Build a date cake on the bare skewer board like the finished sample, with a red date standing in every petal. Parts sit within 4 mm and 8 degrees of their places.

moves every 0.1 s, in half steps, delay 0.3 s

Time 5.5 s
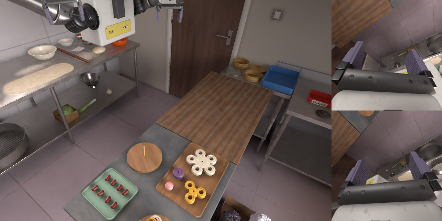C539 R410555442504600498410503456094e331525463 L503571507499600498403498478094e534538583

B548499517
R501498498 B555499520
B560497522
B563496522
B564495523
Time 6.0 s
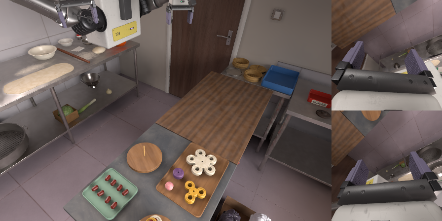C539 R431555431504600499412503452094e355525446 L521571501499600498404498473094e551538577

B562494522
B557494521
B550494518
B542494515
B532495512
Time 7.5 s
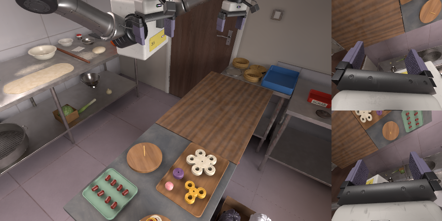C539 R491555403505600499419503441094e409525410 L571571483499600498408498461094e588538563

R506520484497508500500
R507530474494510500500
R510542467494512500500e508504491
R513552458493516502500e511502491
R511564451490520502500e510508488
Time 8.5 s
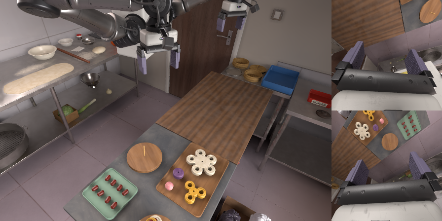C539 R495577386502599488408497461094e413528405 L572571483499600498408498461094e588538563

R479626448483516501500e515522479
R468632457484512500500e515524479
R461636466486508501500e513526479
R452638479489502501500e513530479
R446632493490498502500e507532480
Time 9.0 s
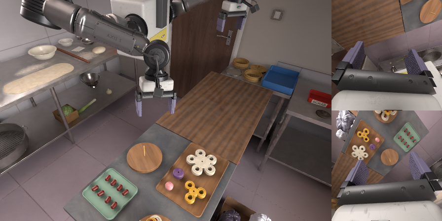C539 R491607372497597475403491476094e417533400 L572571483499600498408498461094e588538563

R442618503490492502500
R444604507490486505500
R450590509489480509500
R457580510487476509500e495550485
R466574515486474507500e491554487
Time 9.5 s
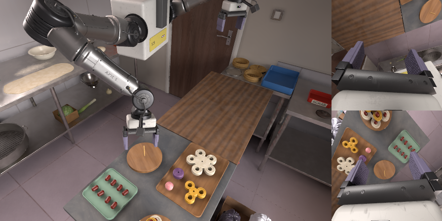C539 R476644369496594465405486473094e420543393 L572571483499600498408498461094e588538563

R470570522488472505500e495552488
R475566529488470505500e496552489
R480564536490470502500
R486560541491468498500
R491556547493468496500
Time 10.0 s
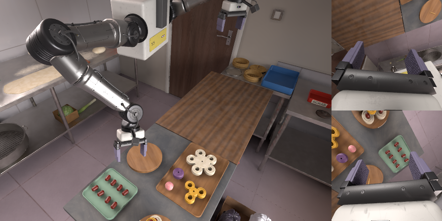C539 R466664375501589454415476453094e419557390 L572571483499600498408498461094e588538563

R493552554497468495500
R496546560499468492500
R499540565501470490500
R502536568501470490500
R502532571502472489500
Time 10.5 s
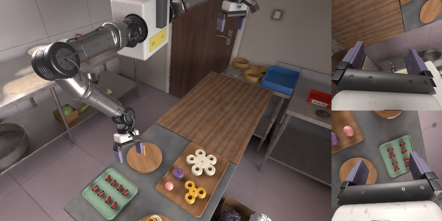C539 R464679388519586452432476431094e418570388 L572571483499600498408498461094e588539563

R504524569503474487500
R502520571505474485500
R504516569506476487500
R503512566506478487500
R503508561506482487500
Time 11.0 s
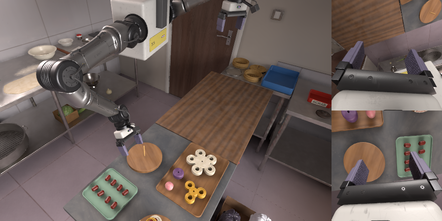C539 R464687407540583462450485415094e418582388 L572571483499600498408498461094e588539563

R503504555508484488500
R502502549506486490500e504520501
R500500543505486491500
R503500537505488491500
R498500530505492494500
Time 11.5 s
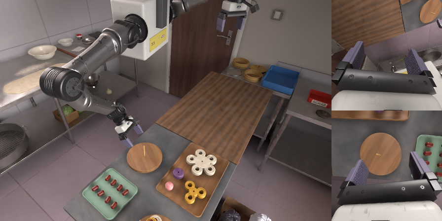C539 R465689422553580474463494407094e417588389 L572571483499600498408498461094e588539563

R499500520503494497500
R501500511
R502500504501500498500
hold
hold
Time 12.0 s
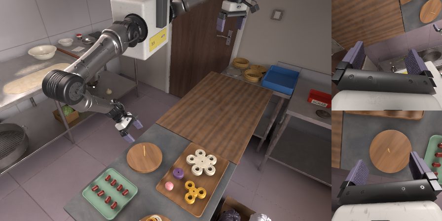C539 R465689431560578481471499404094e417592390 L572571483499600498408498461094e588538563

hold
R516494500500506500495
R538488499498514499500
R569492499498524496500
R594500499498534496500
R613506500497540495500
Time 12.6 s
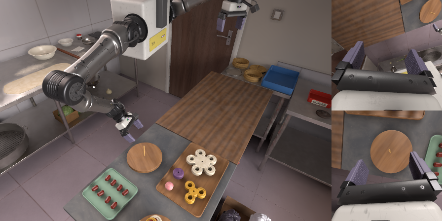C539 R468688431560577479467500406094e418593390 L572571483499600498408498461094e588538563

R625512499497544495495e568608516
R628518499495546496500e585614523
R626520498494546495495
R622526500494546495500
R621530501495546496495
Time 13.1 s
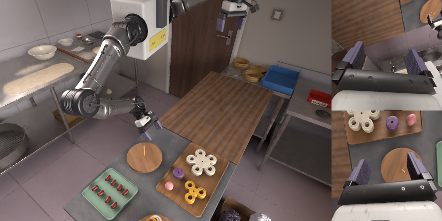C539 R496690430552574458437500423084e433618393 L572571483499600498408498461094e588538563

R621536501494546498500
R618542501493546496495
R612550502493546496500
R604558502494544498495
R587566501494540498500
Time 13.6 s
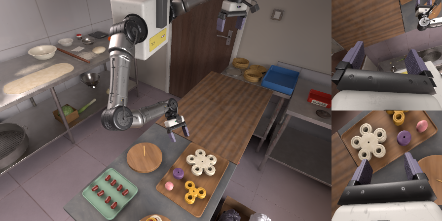C539 R530698430530570435410499457070e461644409 L572571483499600498408498461094e588538563

R562568501494534498500
R534558500496524499500
R511544499497516500500
R501526496
hold
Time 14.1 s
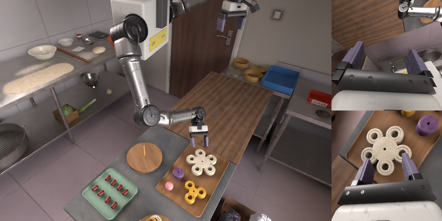C539 R553714430505566425400499493064e484654431 L572571483499600498408498461094e588538563

R498500499
hold
R498502499
R500508500
R502516501500498500500
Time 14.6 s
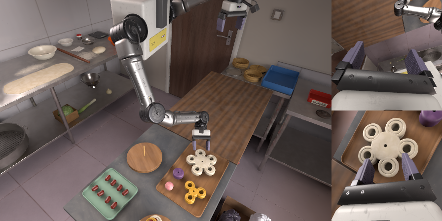C539 R554719430501565424400499498064e486655434 L572571483499600498408498461094e588538563

R503524503
R502530501
R500530500
R499526502
R499518502
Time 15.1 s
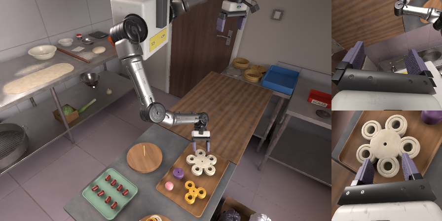C539 R554722430501565424400499497064e486656435 L572571483499600498408498461094e588538563

R500512500
hold
hold
R500500500
R500500500500500500495
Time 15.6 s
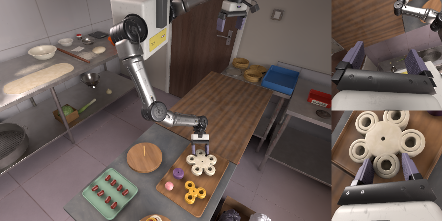C539 R554728430501565424400499497064e488657439 L572571483499600498408498461094e588538563

hold
hold
hold
R500500500500500500495
hold
R500500500500500500495
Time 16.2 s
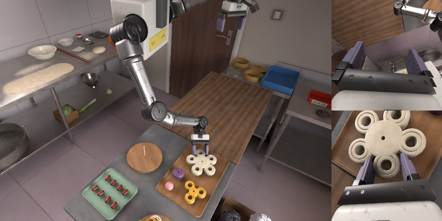C539 R554728430502565424400499497059e488657439 L572571483499600498408498461094e588538563

hold
R500500500500500500495
R500500500500500500505
R500500500500500500505
hold
R500500500500500500505
hold
R500500500500500500505
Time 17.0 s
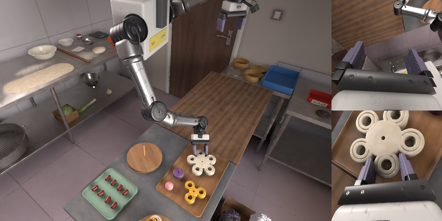C539 R554728430502565424400499497052e488657439 L572571483499600498408498461094e588538563

hold
R500500500500500500505
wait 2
R500498500500500500505
R500494500
R500486500
R500478500
R501472498
R500466497
R498466499498500499505
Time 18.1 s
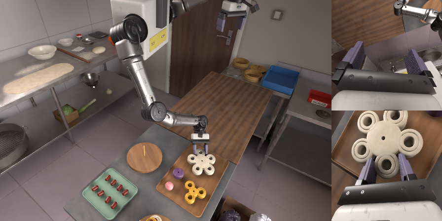C539 R554726430502565424400499497051e487656437 L572571483499600498408498461094e588538563

R500472500e499492483
R500484500
hold
hold
hold
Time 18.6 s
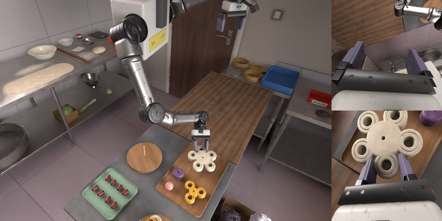C539 R554719430502565424400500497051e485655433 L572571483499600498408498461094e588538563

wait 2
R500494500
R500488500499498502500
R496482499499494502500
R490476499498490499500
R480470499498488499500
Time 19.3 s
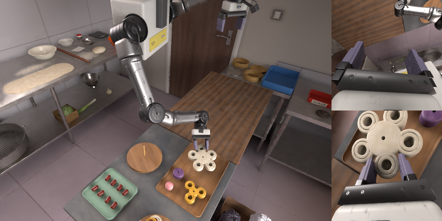C539 R554717430502565424400499497051e485655432 L572571483499600498408498461094e588538563

R469468499500486500500
R456466499499482502500
R446468498499480502500
R435468499500476500500
R423470500498474499500
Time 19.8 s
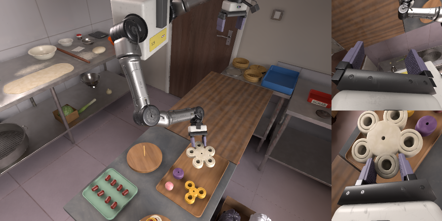C539 R547709430512565425401500484051e476652423 L572571483499600498408498461094e588538563

R415474498498472499500
R411476499500470500500
R408478500499470502500
R408482500499470502500
R408484500500470500500
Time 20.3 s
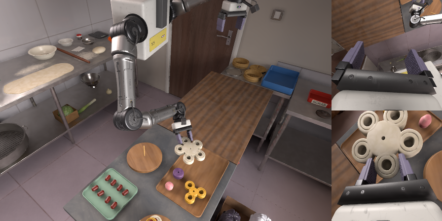C539 R526701431531565431409500459051e456644409 L572571483499600498408498461094e588538563

R408484500500470500500
R406488501500470500500
R405490503498470499500
R405492503498470499500
R406494501500472500500e453436478
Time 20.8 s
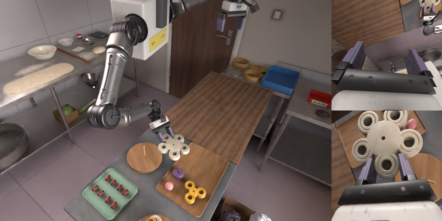C539 R500697431549565443424500435051e436628399 L572571483499600498408498461094e588538563

R413498499499474502500
R423500500500476500500
R429502502500478500500
R439504500500480500500
R452506501500484500500
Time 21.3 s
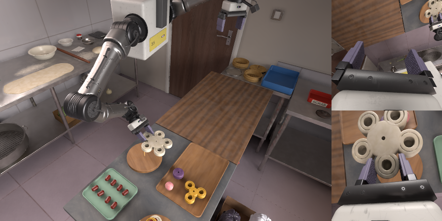C539 R476696432563565457444500417051e423613394 L572571483499600498408498461094e588538563

R462508501500488500500
R475510502498492499500
R483510498498494499500
R492506501
hold
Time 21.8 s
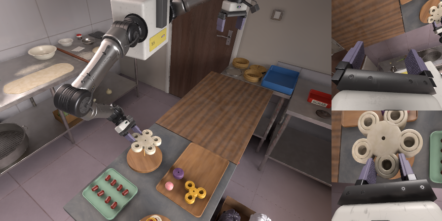C539 R463698432568565467456500410051e419608393 L572571483499600498408498461094e588538563

R500500500500500500500
hold
R501500498
R501506498
R502512501
R502518501500500497500
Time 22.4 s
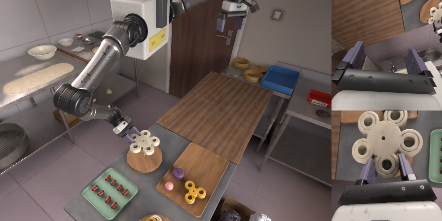C539 R462699432569565468458500409051e419608394 L572571483499600498408498461094e588538563

R500524500
R500530500
R500536500
R500542500
R500546500
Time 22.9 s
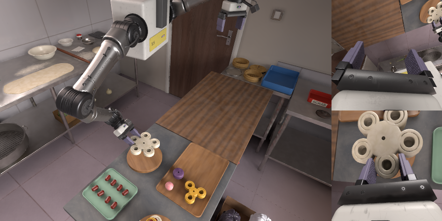C539 R463704432569564468458500409051e419611395 L572571483499600498408498461094e588538563

R499550502
R499550502e515538516
R500544500
R501536498
R498524499
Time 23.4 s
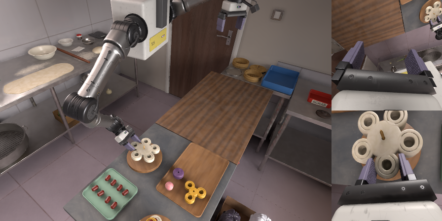C539 R462716432569564468458500409051e421620398 L572571483499600498408498461094e588538563

R499514502
hold
hold
hold
R501500498500500500512
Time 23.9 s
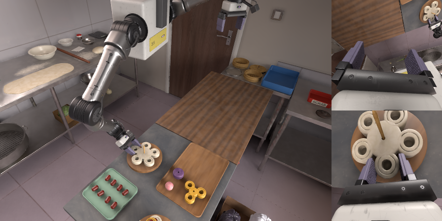C539 R462724432569564468458500409051e424627402 L572571483499600498408498461094e588538563

hold
hold
hold
hold
hold
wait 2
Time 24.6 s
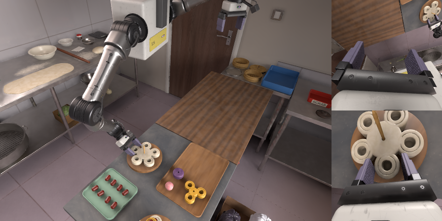C539 R463724432569564468458500409063e424627402 L572571483499600498408498461094e588538563

R498482499500504500500
R497460497500510500495
R494434489497530497500
R491416479495550496500
R483406459497564495495
R472408434494572495495
R459430409491574495495
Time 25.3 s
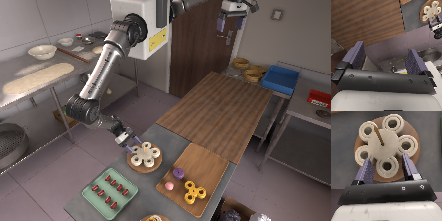C539 R462716431566564460448500415060e422622400 L572571483499600498408498461094e588538563

R453460396491576495495
R448494389490576496495
R449522390491576498495
R452550400491576498495e520518499
R455568414492576501495
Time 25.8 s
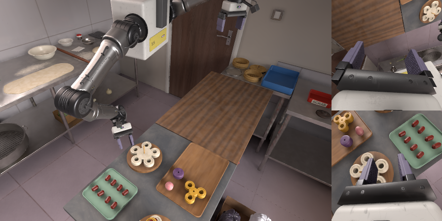C539 R452696409524558422404500471045e418609394 L572571483499600498408498461094e588538563

R466578442493568502495
R475578465494558500495
R485564484496544502494
R494544495499530502500
R498522499500516500500
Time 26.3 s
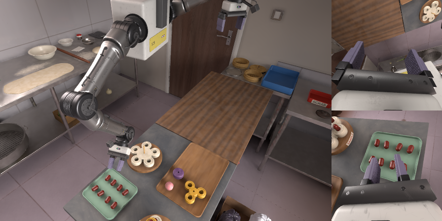C539 R440711387470551420406500535033e423619397 L572571483499600498408498461094e588538563

hold
hold
hold
R500510500500500500496
R498522499500502500500
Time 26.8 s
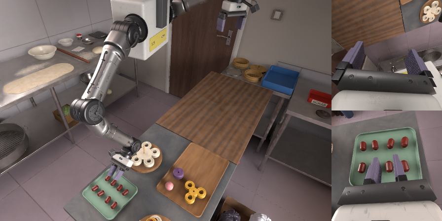C539 R439719386454550426415500553029e426625399 L572571483499600498408498461094e588538563

R500530500
R500530500
R500526500
R500518500500500500497
R502510501
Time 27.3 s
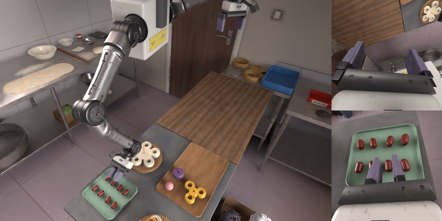C539 R439724385454550427415500553025e427629402 L572571483499600498408498461094e588538563

R500504500500500500497
hold
R500500500500500500497
R500500500
R500500500500500500497
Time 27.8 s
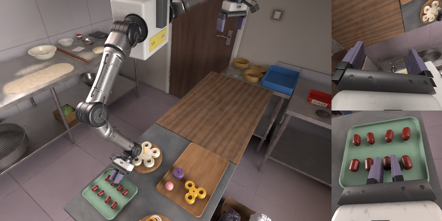C539 R439728385454550427415500553020e428631403 L572571483499600498408498461094e588538563

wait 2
R500490500498500493497
R503478500495500485500
R504472501489498467500
R510474506486498449500
R517474514490500436500
R521474521493504428500
